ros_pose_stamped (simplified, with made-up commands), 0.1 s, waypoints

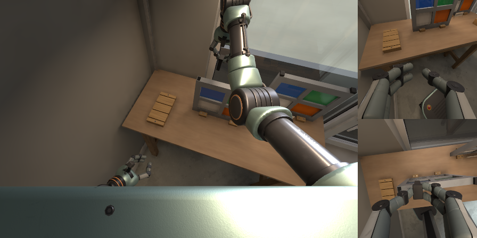R 685 -183 1208, 15 -9 -98, -41 -91 2, 13, tips 0 -14 144, 12 16 146, -12 16 146. L 298 145 974, 64 -45 -62, -62 -78 -6, 18, tips 0 18 145, 12 -17 146, -12 -17 146. Base. Head 0 61. Camera 122 0 1684, 48 0 -88, 0 -100 0
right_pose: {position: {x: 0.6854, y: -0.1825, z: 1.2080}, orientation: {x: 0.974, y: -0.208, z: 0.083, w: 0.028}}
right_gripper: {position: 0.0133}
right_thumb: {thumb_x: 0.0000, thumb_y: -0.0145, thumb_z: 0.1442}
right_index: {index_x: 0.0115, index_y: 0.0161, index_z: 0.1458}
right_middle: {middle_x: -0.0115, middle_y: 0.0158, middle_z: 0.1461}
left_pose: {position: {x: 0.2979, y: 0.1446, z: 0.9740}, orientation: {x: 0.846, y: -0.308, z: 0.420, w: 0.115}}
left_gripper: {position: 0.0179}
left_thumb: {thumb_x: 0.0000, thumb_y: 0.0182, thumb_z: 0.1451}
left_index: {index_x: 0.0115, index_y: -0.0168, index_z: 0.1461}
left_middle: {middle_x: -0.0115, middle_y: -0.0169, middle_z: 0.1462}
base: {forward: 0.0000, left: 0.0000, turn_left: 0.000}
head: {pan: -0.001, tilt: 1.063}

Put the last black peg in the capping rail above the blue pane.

right_pose: {position: {x: 0.6835, y: -0.1804, z: 1.2095}, orientation: {x: 0.974, y: -0.208, z: 0.084, w: 0.028}}
right_gripper: {position: 0.0003}
right_thumb: {thumb_x: 0.0000, thumb_y: 0.0176, thumb_z: 0.1252}
right_index: {index_x: 0.0115, index_y: -0.0109, index_z: 0.1328}
right_middle: {middle_x: -0.0115, middle_y: -0.0121, middle_z: 0.1322}
left_pose: {position: {x: 0.2965, y: 0.1468, z: 0.9741}, orientation: {x: 0.845, y: -0.312, z: 0.417, w: 0.119}}
left_thumb: {thumb_x: 0.0000, thumb_y: 0.0183, thumb_z: 0.1451}
left_index: {index_x: 0.0115, index_y: -0.0169, index_z: 0.1461}
left_middle: {middle_x: -0.0115, middle_y: -0.0170, middle_z: 0.1461}
base: {forward: -0.0095, left: 0.0343, turn_left: 0.058}
head: {pan: -0.010, tilt: 1.059}
